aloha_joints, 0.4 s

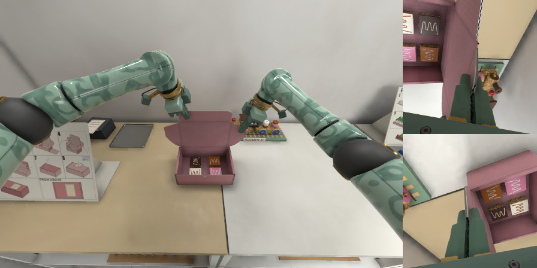R joints 81 18 -53 56 113 -115 -17, 634 -138 962, 2 33 -94, -100 7 1, 2. L joints 98 27 -80 85 105 -91 -4, 615 83 1038, 35 -24 -90, 94 6 35, 2. Torso joints 301. Base. Head 3 41. Camera 164 5 1344, 75 4 -66, 5 -100 0
[1.706, 0.472, -1.396, 1.481, 1.839, -1.587, -0.071, 0.02, 1.413, 0.321, -0.933, 0.974, 1.966, -1.999, -0.304, 0.02, 0.301, 0.000, 0.000, 0.000, 0.052, 0.721]

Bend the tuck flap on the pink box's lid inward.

[1.497, 0.629, -1.490, 2.000, 0.807, -1.425, 0.307, 0.00, 1.413, 0.317, -0.935, 0.967, 1.967, -2.000, -0.306, 0.00, 0.300, 0.000, 0.000, 0.000, 0.051, 0.721]
